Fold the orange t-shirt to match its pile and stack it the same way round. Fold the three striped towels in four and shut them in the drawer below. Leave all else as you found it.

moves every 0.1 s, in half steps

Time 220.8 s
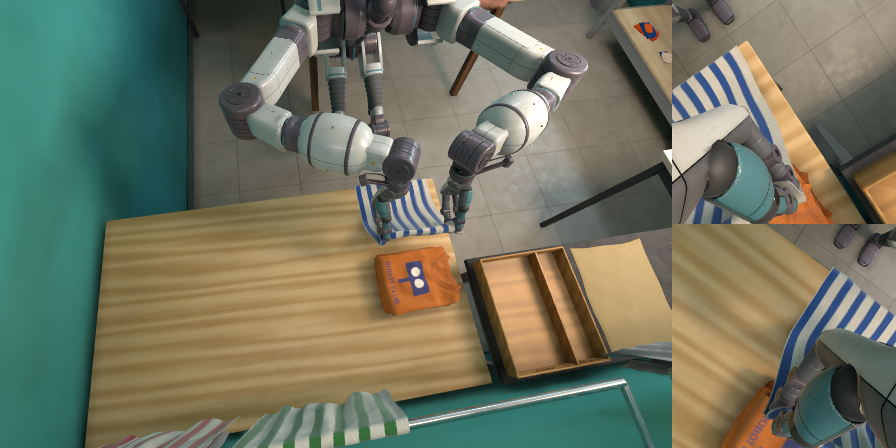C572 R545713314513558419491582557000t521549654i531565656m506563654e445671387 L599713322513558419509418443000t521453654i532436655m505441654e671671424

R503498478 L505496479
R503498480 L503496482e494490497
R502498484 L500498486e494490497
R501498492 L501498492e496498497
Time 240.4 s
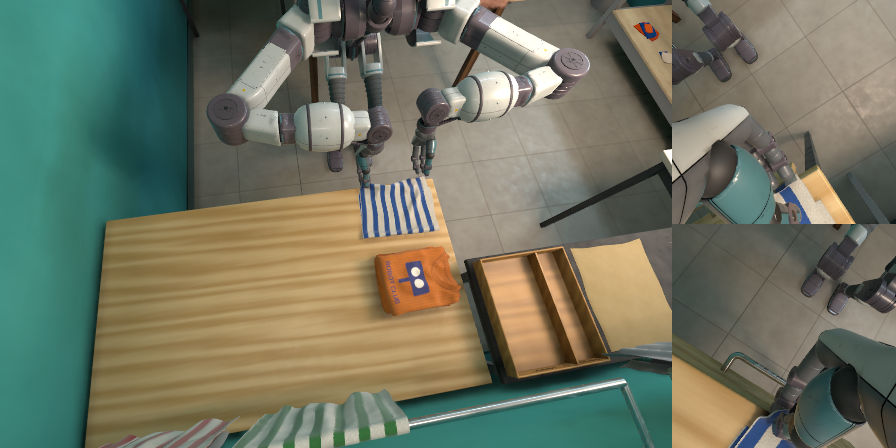C572 R537754378511572431489570571000t520549653i531564655m506569652e430689394 L591746388512564424510423437027t521465653i530418655m506418654e689685442

hold
hold
L500500500
hold
L500502502502500500500
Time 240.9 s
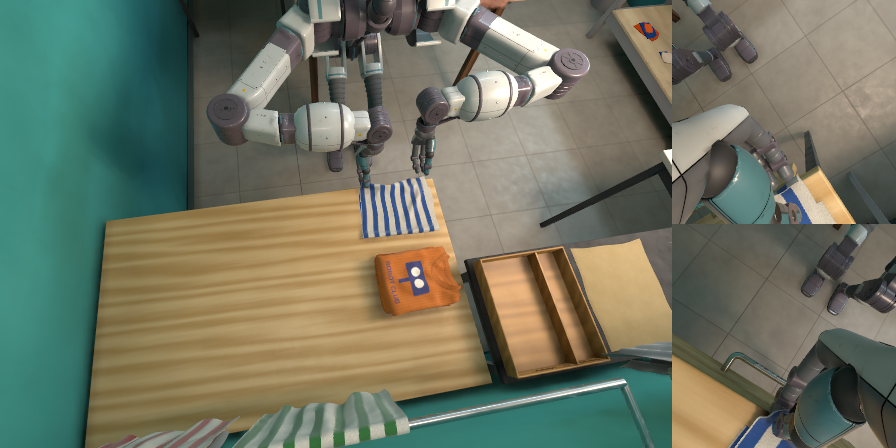C572 R537754378511572431489570571000t520549653i531564655m506569652e430689394 L591746389512564424510423437027t521465653i530418655m506418654e689685442

L499506504
L499512506504500501500
L499516508506500501500
L499518506508500501500e496500497
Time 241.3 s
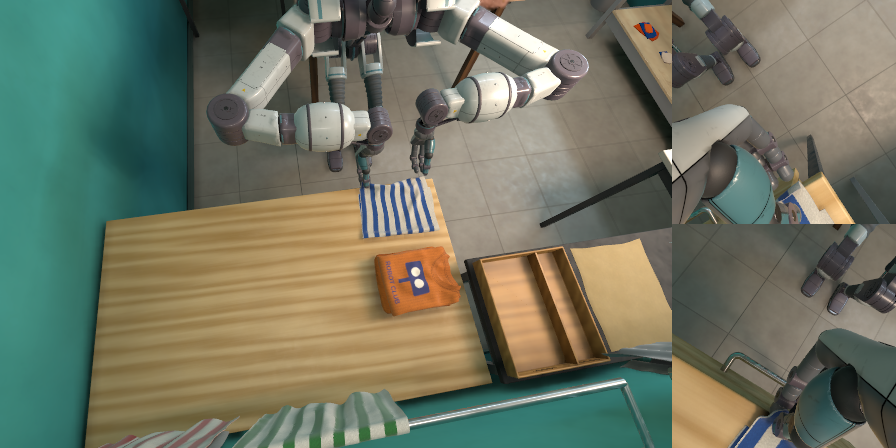C572 R537754378511572431489570571000t520549653i531564655m506569652e430689394 L590749390512567426511425434027t521465653i530418655m506418654e689686442

L500518502508500501500
L500518498508500501500
L503522496508500501500
L501520492506500501500
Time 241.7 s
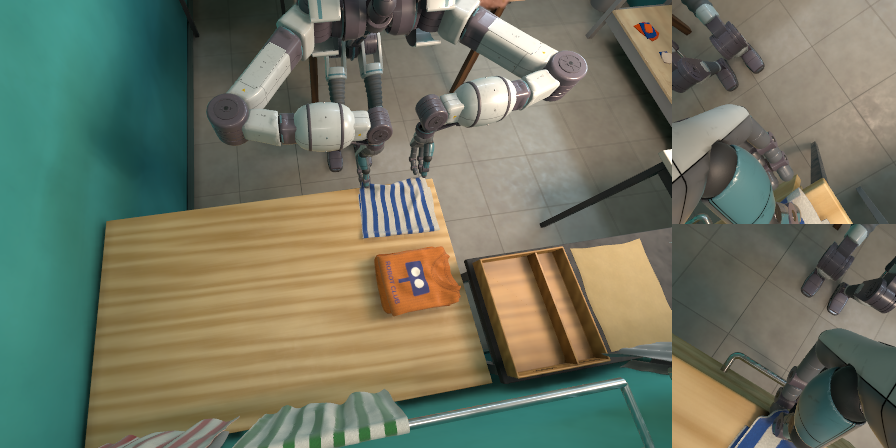C572 R537754378511572431489570571000t520549653i531564655m506569652e430689394 L591753390511571430511429430027t521465653i530418655m506418654e688687441

L502518488506500501500
L502514486508500501500
L502510484510500502500
L502504484508500501500
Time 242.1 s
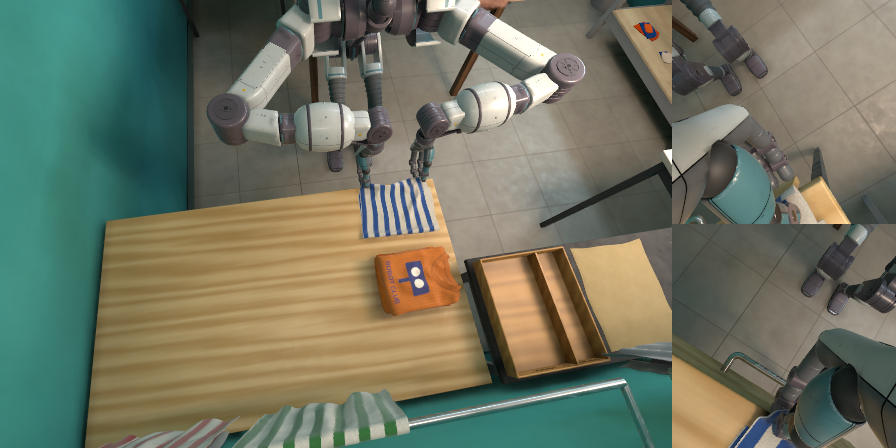C572 R537754378511572431489570571000t520549653i531564655m506569652e430689394 L591755387510574434512433427027t521465653i530418655m506418654e687688440

L502500484508500501500
L502500490
hold
hold
hold
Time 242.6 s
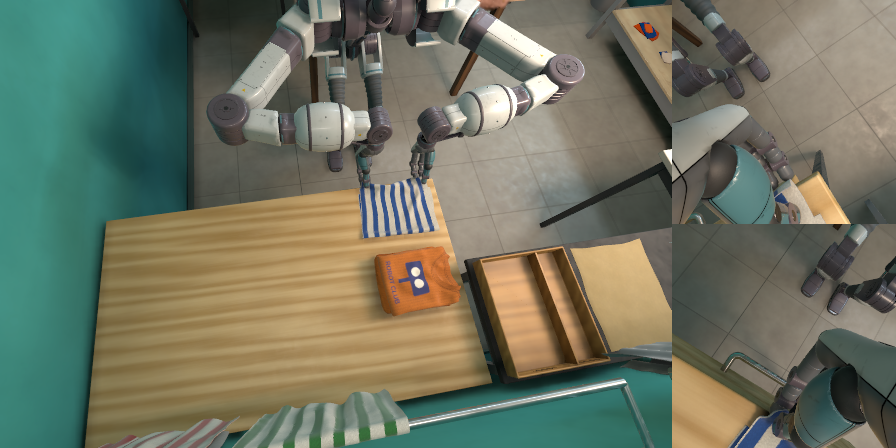C572 R537754378511572431489570571000t520549653i531564655m506569652e430689394 L591756385510576436512435425027t521465653i530418655m506419654e687689440

L500500498504500501500t500497500i500504500m500503500
L500498498508500501500t500495500i500506500m500505500
L501498496510500502500m500505500
L500498498510500502500t500496500i500504500m500504500
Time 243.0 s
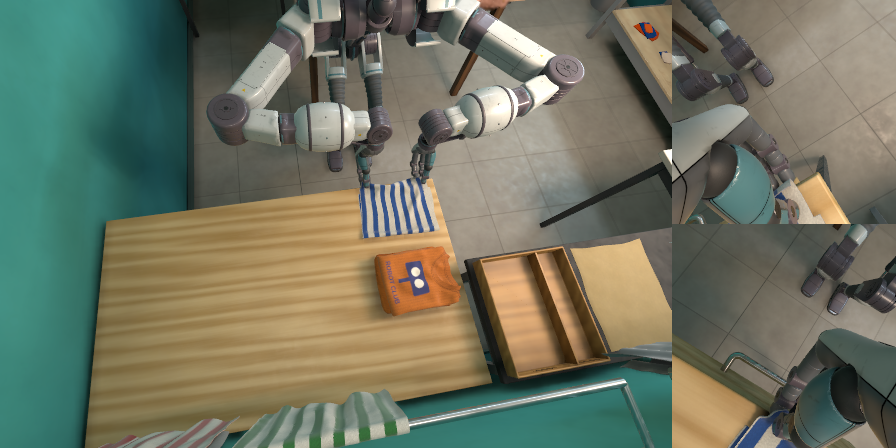C572 R537754378511572431489570571000t520549653i531564655m506569652e430689394 L591755385509580440513439422017t521461653i530424655m506423655e686688439

L500500498510500502500t500497499i500503499m500501499
L500500498510500502500t500500501i500501500m500501500
L500500498510500502500t500499500i500502500
L500498498510500502500t501494499i500505499m500503500
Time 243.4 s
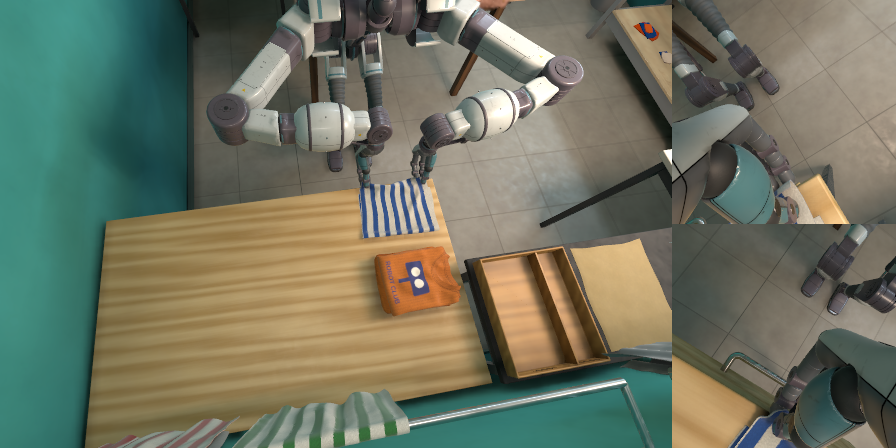C572 R537754378511572431489570571000t520549653i531564655m506569652e430689394 L591755385508584446513445417013t521459653i530426655m506425654e686689438

Lt500497500i500501500m500501500
Lt500501500i500498500
hold
hold
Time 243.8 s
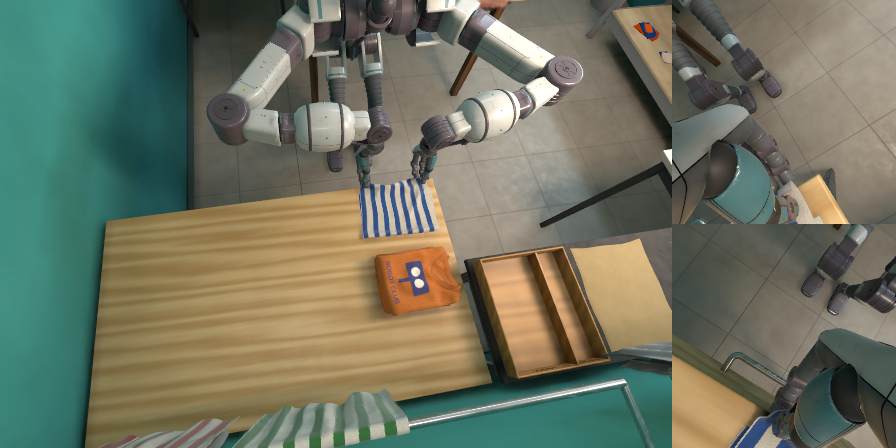C572 R537754378511572431489570571000t520549653i531564655m506569652e430689394 L591755385508585447514447417013t522459653i530426654m506426654e685689438

hold
L500504500t500496500i500503500m500503500
L500506500502500500500t500495500i500504500m500505500
L500504500500500500500i500505500
L500500502498500500500t500495500i500505500m500505500
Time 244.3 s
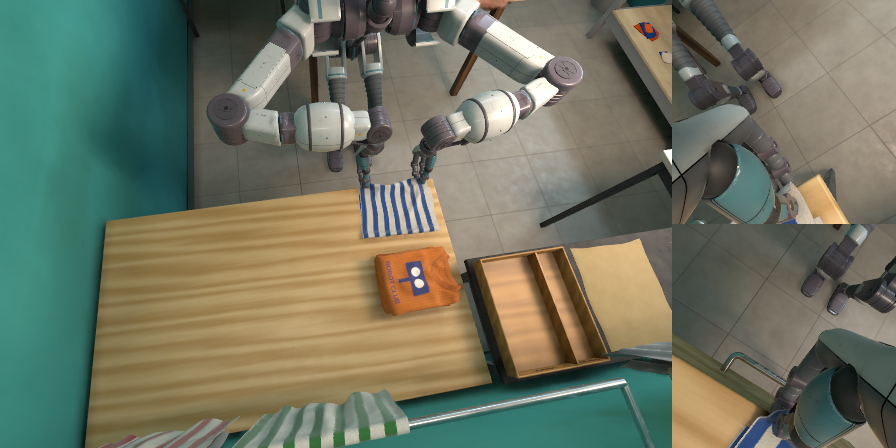C572 R537754378511572431489570571000t520549653i531564655m506569652e430689394 L591756385508585447514447417006t522456654i530430655m506430654e685689438

L499500504496500499500t500494500i500505500m500505500
L499500504494500499500i500505500m500505500
L499500504494500499500t500498499i500505500m500500499
L500500502494500499500t500496499i500502500m500501500
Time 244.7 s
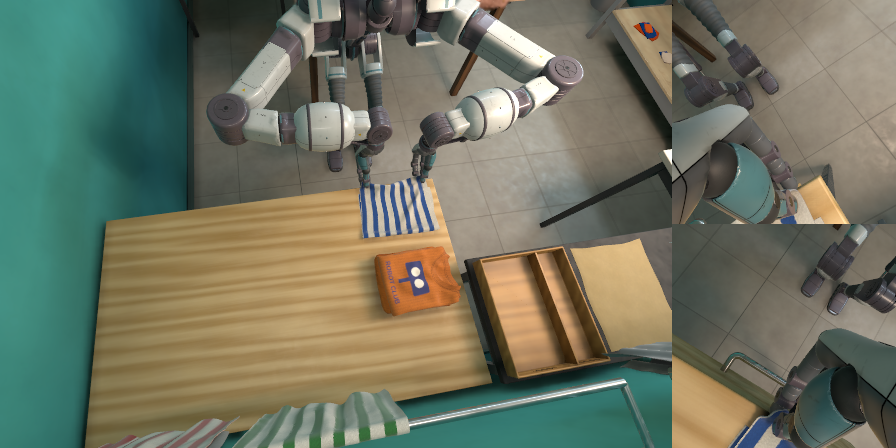C572 R537754378511572431489570571000t520549653i531564655m506569652e430689394 L591755386509582444513443419000t521454654i530434655m506433654e686689438

Lt500490497i499505498m500503499
L500500500
hold
Li500505498
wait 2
R500488500 L500490502496500499500t501493498e504486503
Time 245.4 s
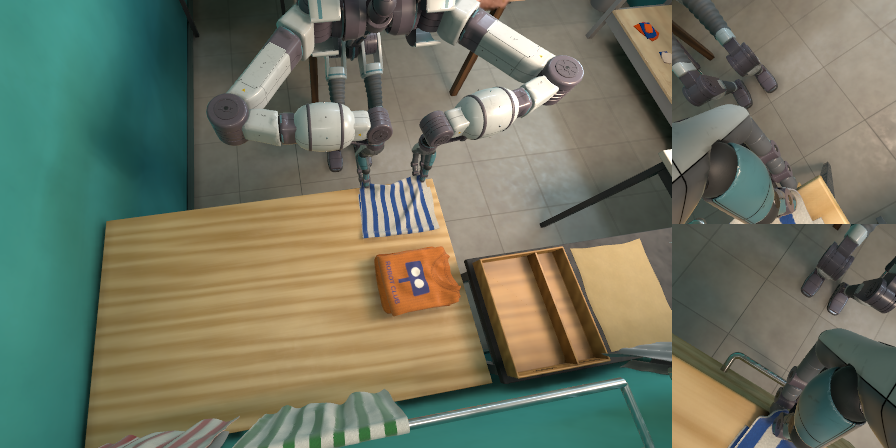C572 R537754378511572431489570571000t520549653i531564655m506569652e430689394 L591755386509582443513443419000t521452653i530434655m506434655e686689439

R498476502498500500500 L499478504492500499500
R496464501496500499500 L501464504486500498500
R494460499496500499500 L501458504484500498500t501493498
R496458489496500499500e495472503 L503456496486500498500t501492498m500502499
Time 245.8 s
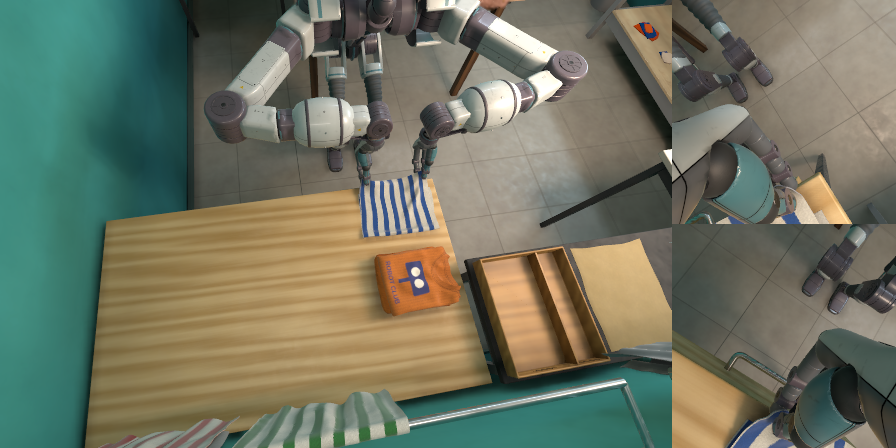C572 R537748378511570430489571570000t520549653i531564655m506569653e429686395 L591749387510577437512436424000t521451653i530434655m506435654e687685440

R497460481496500499500 L504458486490500498500t501491498i499506498
R498460471 L508462477490500498500t501490497i499507497
R499464467496500499500 L509462469490500498500t501489497i500508497m500503499
R500464464 L510462465490500498500t502488496i500510496
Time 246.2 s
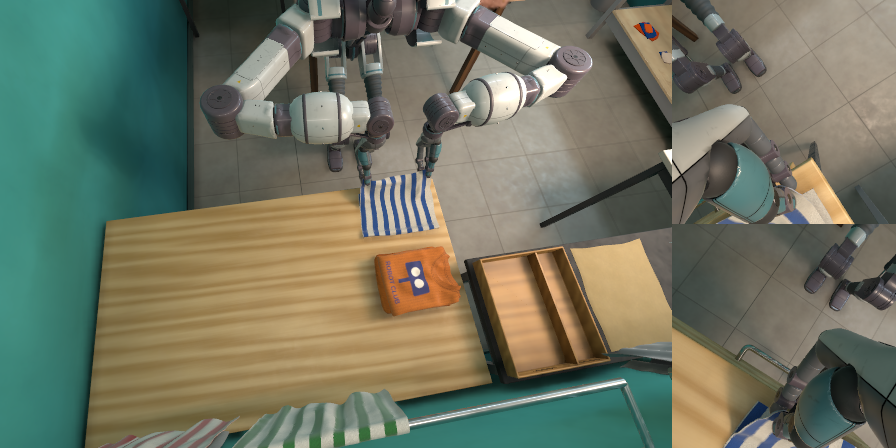C572 R536740373512569428489573568000t520549653i531564655m506569653e428682395 L593741382510572431511431429000t521450653i530433655m506435654e688682441

R502466462496500499500 L508464463490500496500t502487495m500504498e498478498
R502468462496502499500 L508468463490500496500i499511496e498480498
R504470464 L506470462490498498500t502486495m501504498e493480495
R504470464496500499500 L506472464t502485495i499512496m501504498
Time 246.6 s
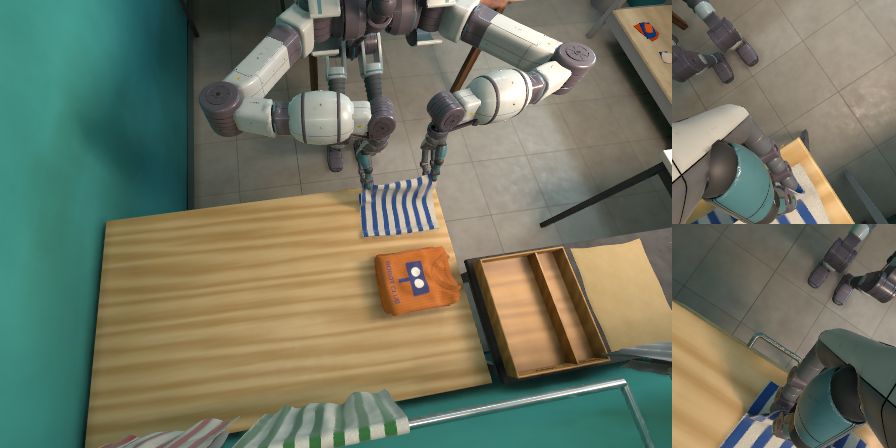C572 R537734366511567427490574566000t520549653i531564655m506569653e428679395 L594734375512567427510426433000t521450653i530434655m506436654e687678440

R506468462 L506470462496500499500t502483495
R504470462 L508468461t502483494i499512495m500505498
R504472460498500500500 L507468459
R505472458e511484496 L507470459498500500500t502483494i499512495
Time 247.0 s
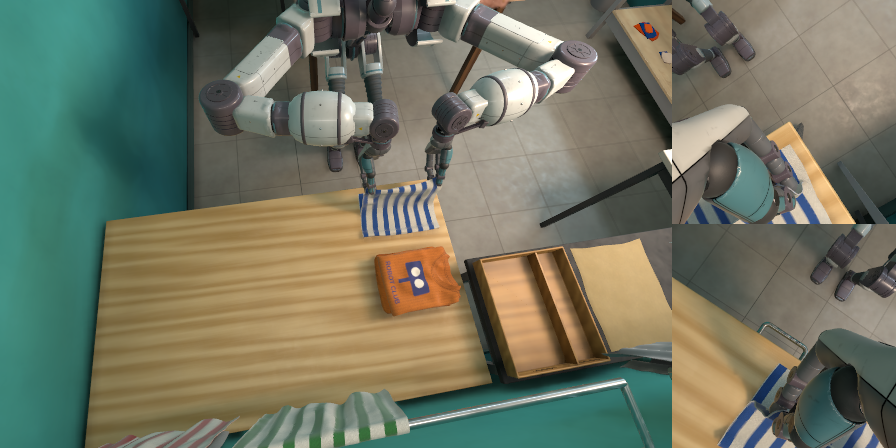C572 R538727358512566426490575565000t520549653i531564655m506569653e430677394 L596727367512566426510425435000t521450653i530434655m506436654e686675439

R505472458496500499500e513480496 L507472457496500499500
R507474459 L507476457
R507478459 L507478457
R505484456498500500500 L507484457498500500500
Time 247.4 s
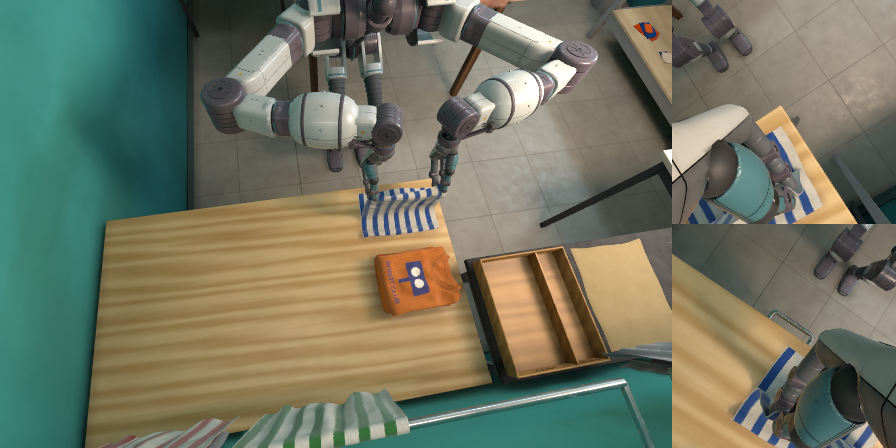C572 R539722350512565425490576564000t520549653i531564655m506569653e432674393 L597722358512565425510424435000t520449653i530434655m506436654e683674436

R505488454 L507486455
R507492457 L507490455e488492488
R507496457498500500500 L507494455498500500500e488492488
R507498457 L507498455e488494488
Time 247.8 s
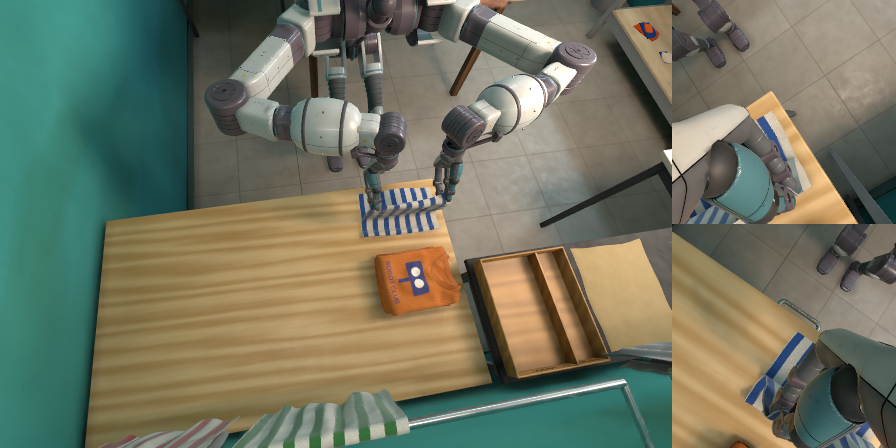C572 R540720341512565425490576564000t520549653i531564655m506569653e435673392 L598720349512565425510424436000t520449653i530434655m506436654e681672434

R507500455 L507500455498500500500
R507498453 L507498453
R507500455 L509500453
R507498455e520496491 L508498451
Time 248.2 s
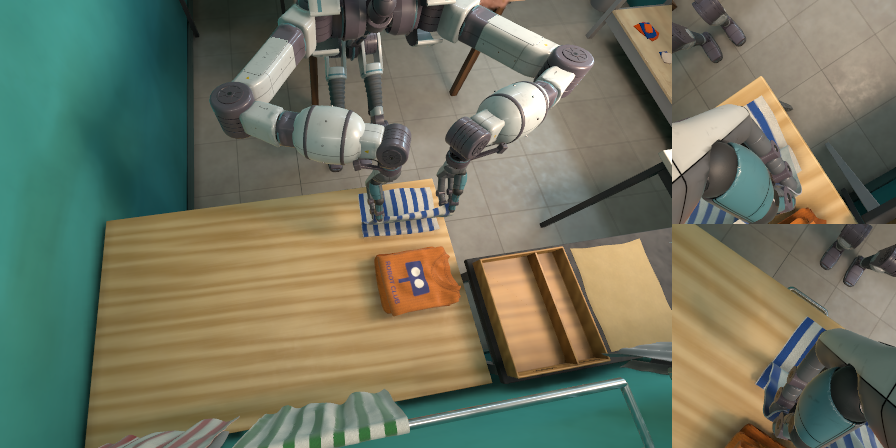C572 R542720331512564425490576564000t520549653i531564655m506569653e439674390 L600720339512565425510424436000t520449653i530434655m506436654e678673431

R507498453e517494493 L508498451
R507498453 L508498451
R507498453 L507498453
R504502462 L506502460
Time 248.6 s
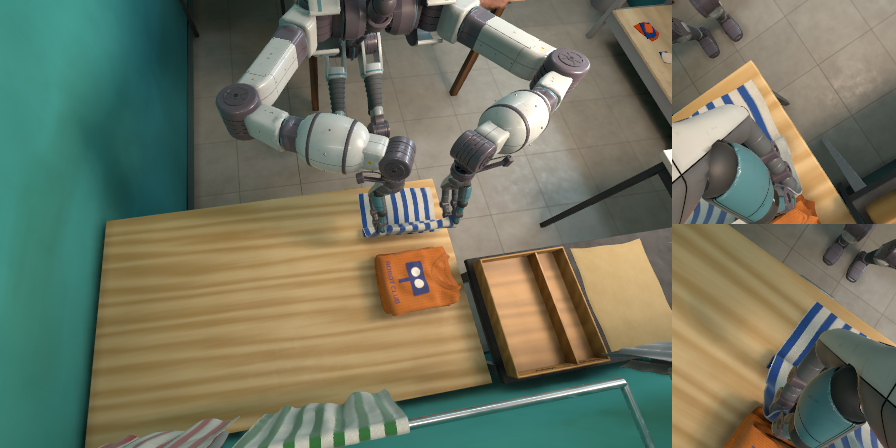C572 R543720322512564425490576564000t520549653i531564655m506569653e443673388 L602720330512565425510424436000t520449653i530434655m506436654e674673427

R505500470 L505502470
R502500484 L502500484
hold
hold
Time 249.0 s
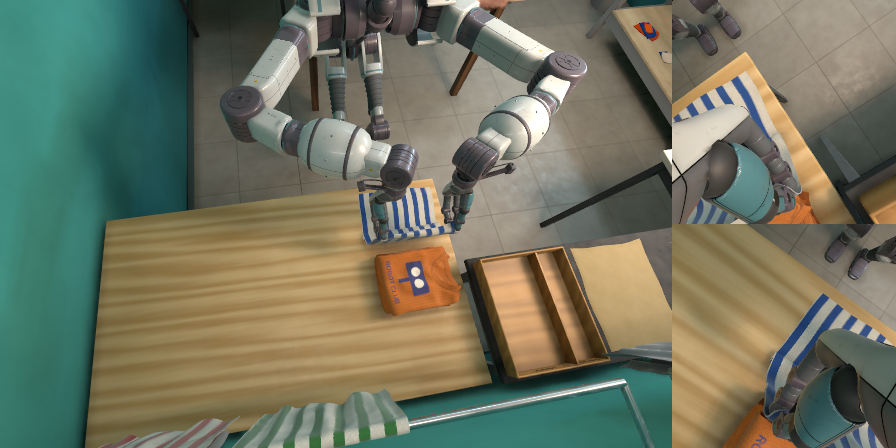C572 R544720318512564424490577564000t520549653i531564655m506569653e445674387 L602720325512564424510423436000t520449653i530434655m506436654e672673425

hold
hold
R500500500
hold
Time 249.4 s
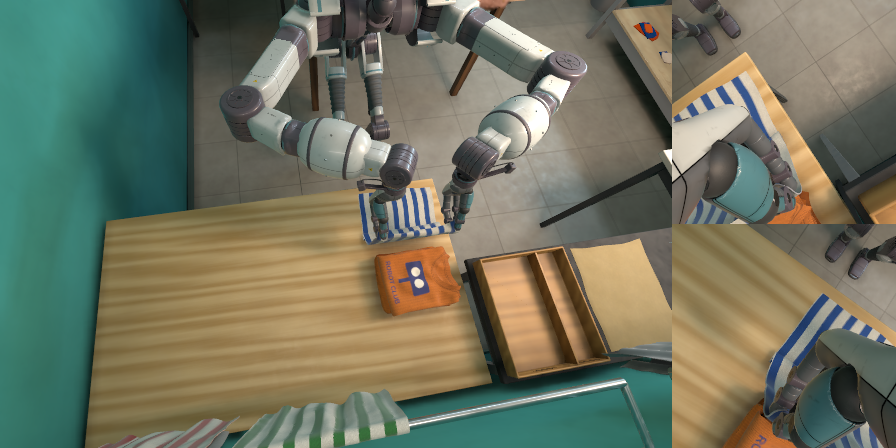C572 R544720318512564424490577563000t520549653i531564655m506569653e445674387 L602720325512564424510423437000t520449653i530434655m506436654e672673425

hold
hold
hold
R500486502 L500486502
R500470502 L500472502
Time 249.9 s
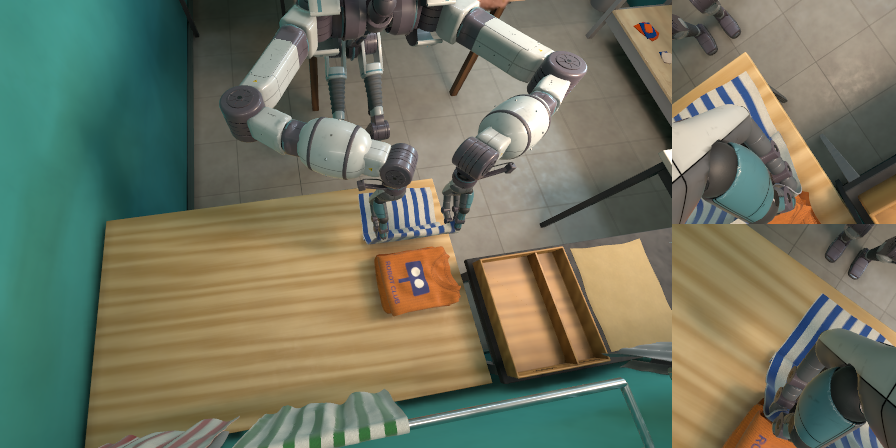C572 R544719318512564424490577563000t520549653i531564655m506569653e445674387 L602719326512564424510423437000t520449653i530434655m506436654e672673425

R499456504 L499456504e498476502
R499454506 L499452504e496470501
R499454504 L499452504
R500456502 L500458502
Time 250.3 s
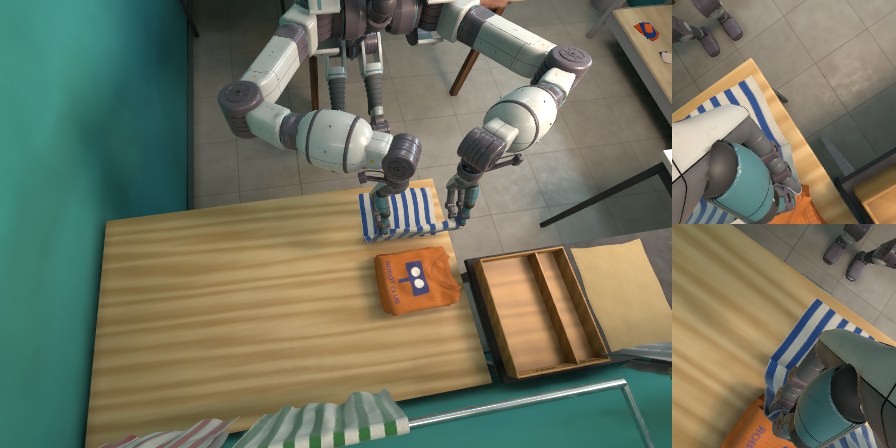C572 R544710319512564424490577563000t520549653i531564655m506569653e445669388 L602710326512564424510423437000t520449653i530434655m506436654e672668426

R500466500 L500466502
R500470500e502480502 L500470500
R500476500 L500476500
R500480502 L500480500e496486499
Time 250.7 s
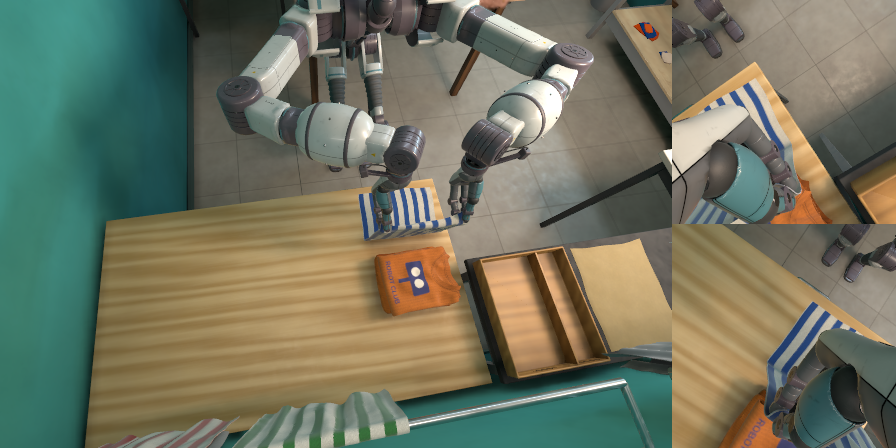C572 R544704319512564424490577563000t520549653i531564655m506569653e446666388 L602704327512564424510423437000t520449653i530434655m506436654e671666426

R500484500 L500484500
R500490500 L500490500
R500498498
R501504494 L503504494
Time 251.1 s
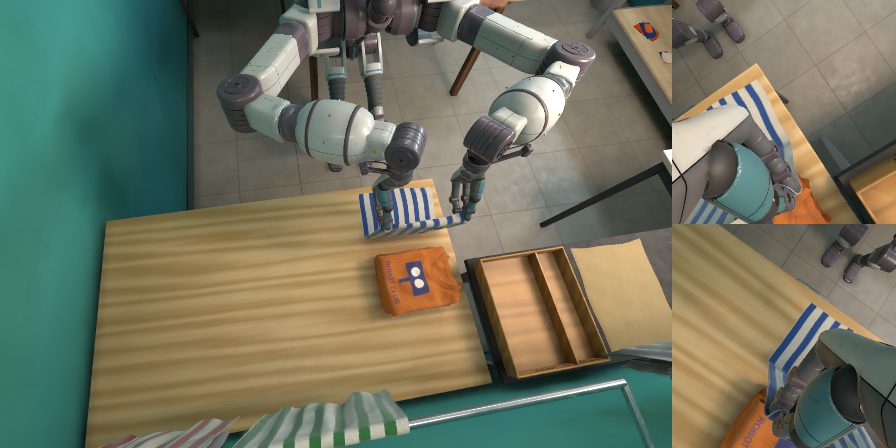C572 R544702319512564424490577563000t520549653i531564655m506569653e446665388 L602701327512564424510423437000t520449653i530434655m506436654e671664426

R502510488 L502512488
R502518484 L503520482
R503526480 L503526480
R504532476 L503530478
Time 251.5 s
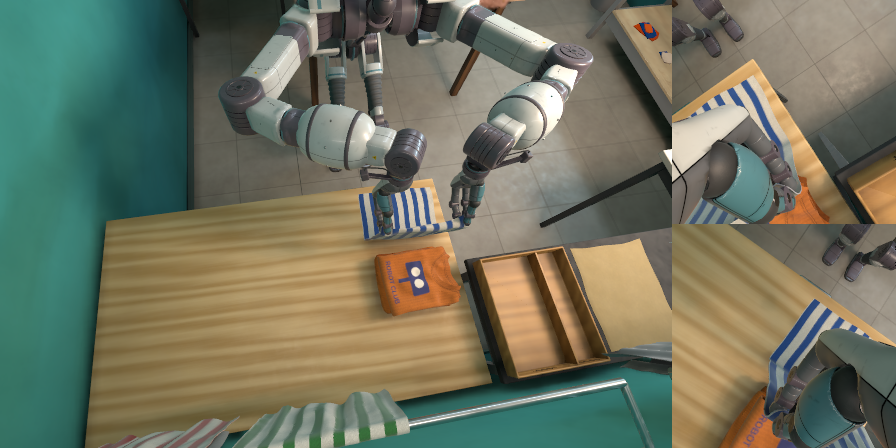C572 R544705316512564424490577563000t520549653i531564655m506569653e447667387 L603705324512564424510423437000t520449653i530434655m506436654e670666425

R503534478 L503532478
R503534482 L503534480
R502530490 L502532490
R500528498 L500528498
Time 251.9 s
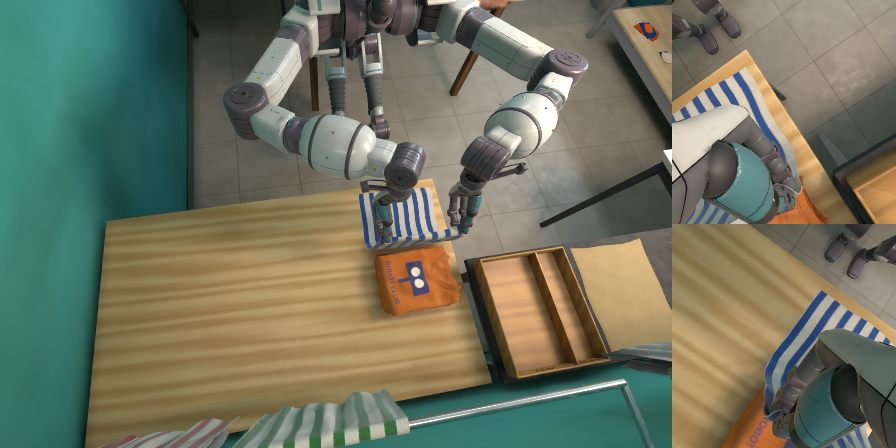C572 R545711312512564424490577563000t520549653i531564655m506569653e449670386 L603712320512564424510423436000t520449653i530434655m506436654e669670423

R497524504 L499522504
R497518506 L499516506e504502503
L499508504
L500502502
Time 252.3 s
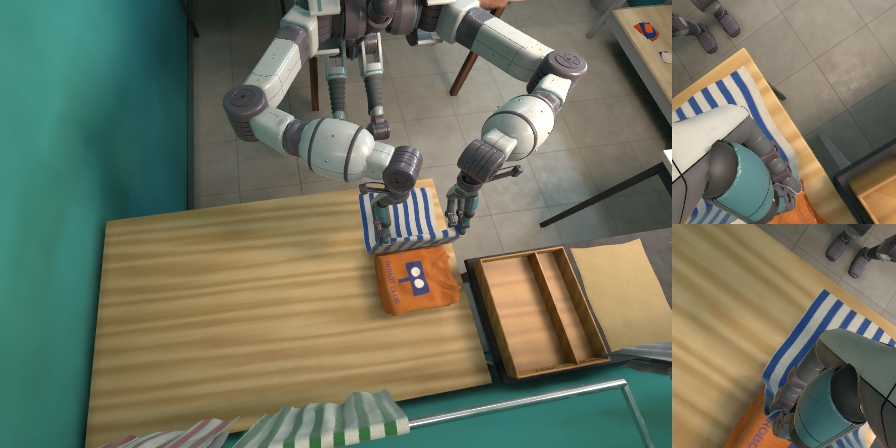C572 R545715313512564424490577563000t520549653i531564655m506569653e448672386 L603715321512564424510423437000t520449653i530434655m506436654e670671424

hold
hold
hold
hold
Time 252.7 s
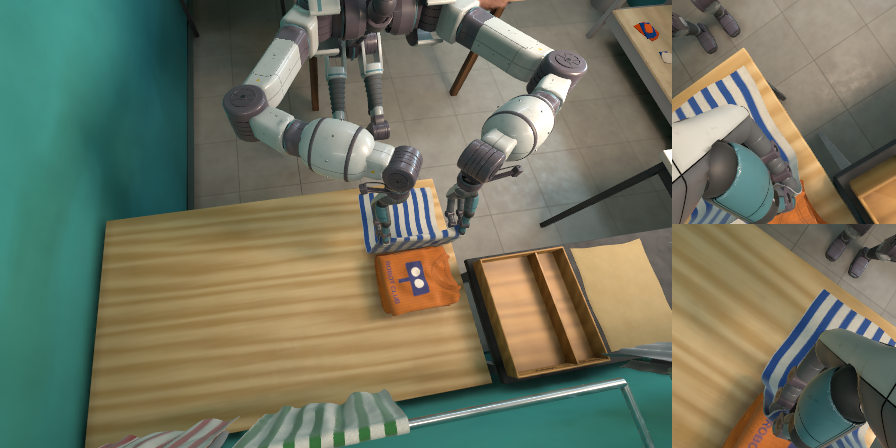C572 R545715313512564424490577563000t520549653i531564655m506569653e448672386 L603715321512564424510423437000t520449653i530434655m506436654e670671424

R498500510 L498500510
R497500522 L497500522
R495500534e483494507 L497500534
R494500538e480490509 L496500538
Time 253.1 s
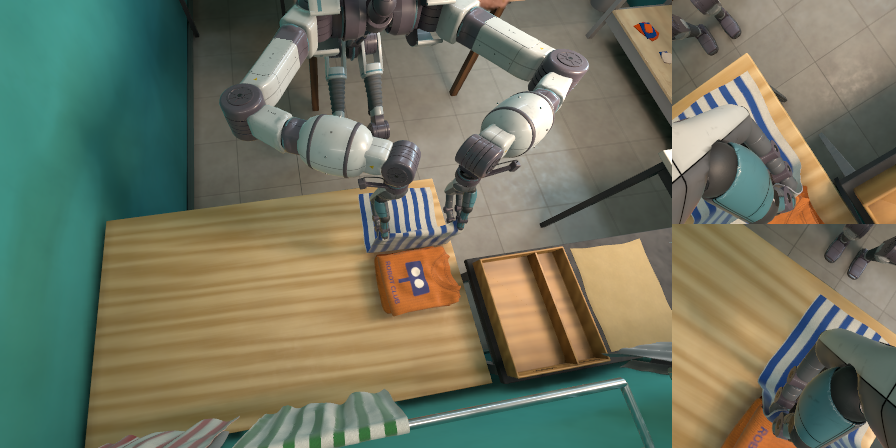C572 R544715318512564424490577563000t520549653i531564655m506569653e446672387 L602715325512564424510423437000t520449653i530434655m506436654e672671425

R492500539 L496500540
R492500539 L494500538
R494502540 L494502538
R494502538 L494502536e512496512
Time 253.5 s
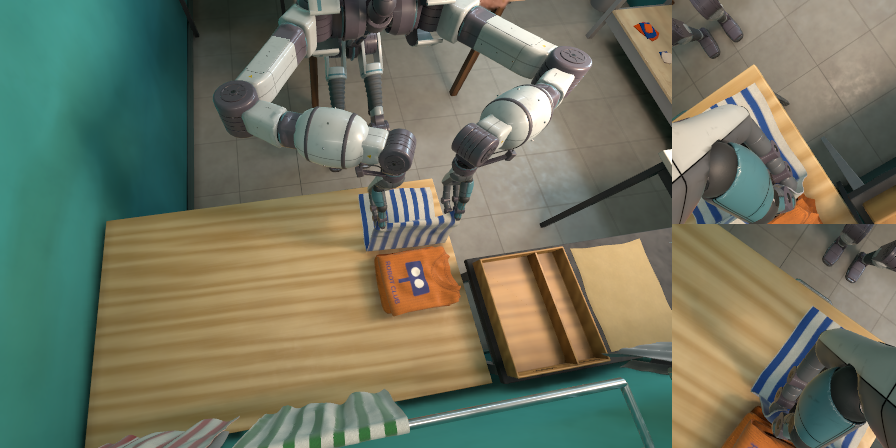C572 R543715326512564424490577563000t520549653i531564655m506569653e442671389 L601715333512564424510423437000t520449653i530434655m506436654e675671428

R494502536 L494502536e514492514
R495502534 L495502534
R495504534 L497506534
R495508532 L497512532
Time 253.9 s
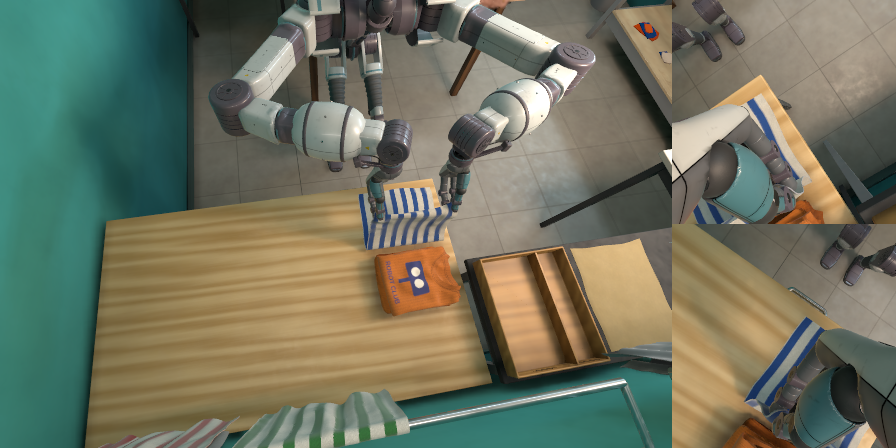C572 R541716333512564424490577563000t520549653i531564655m506569653e438672390 L600716340512564424510423437000t520449653i530434655m506436654e678671431

R495516532 L495518530
R493522529 L495524530
R493526529 L495526530
R496530528 L496530528
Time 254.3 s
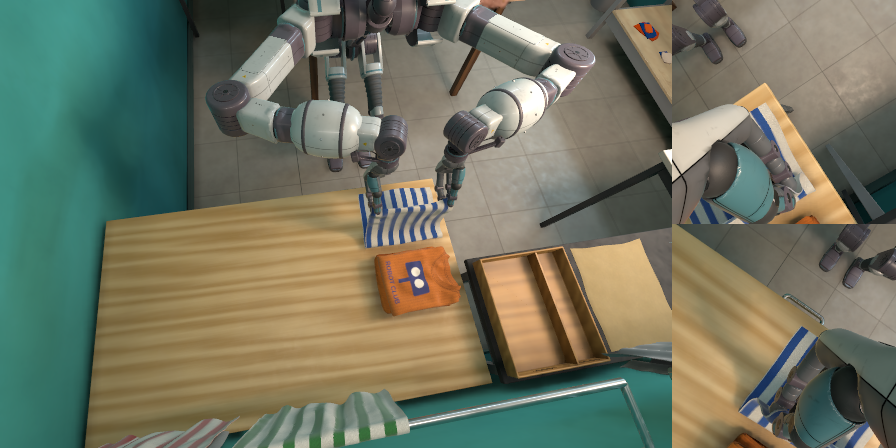C572 R540720339512564424490577563000t520549653i531564655m506569653e436674391 L599721346512564424510423437000t520449653i530434655m506436654e680673433

R496532528e491506505 L496532528
R496534528 L496534528
R496532528 L496532528
R496534528 L498530528
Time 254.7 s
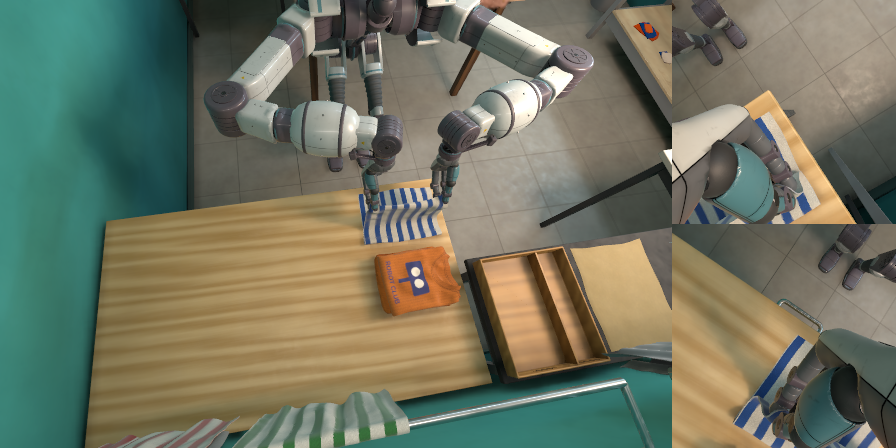C572 R539727344512564424490577563000t520549653i531564655m506569653e433676392 L598727352512564424510423437000t520449653i530434655m506436654e682676435

R496530528 L498528526
R496528528 L496528528502500500500e507504507
R496528528502500500500 L496528526
R494528525 L496528526
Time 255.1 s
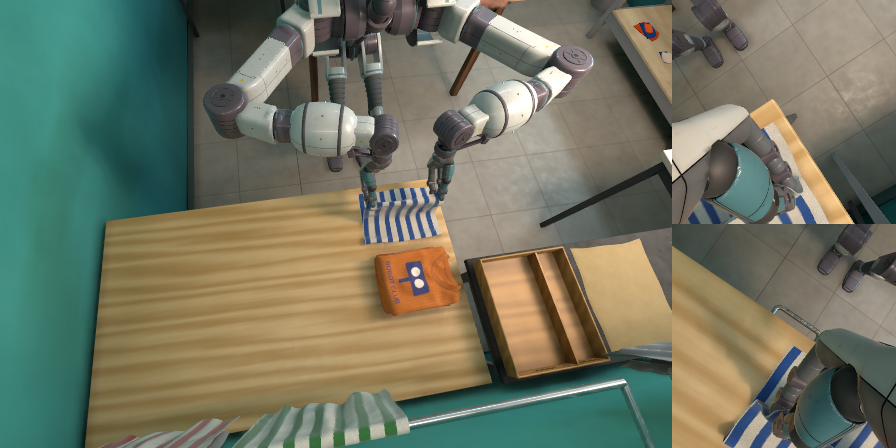C572 R539733350512564424490576564000t520549653i531564655m506569653e431679393 L597733357512564424510423436000t520449653i530434655m506436654e684678436

R496528526502500500500 L496530526502500500500
R496528526 L496528528
R498528528502500500500 L496526528
R496528528 L498528526502500500500
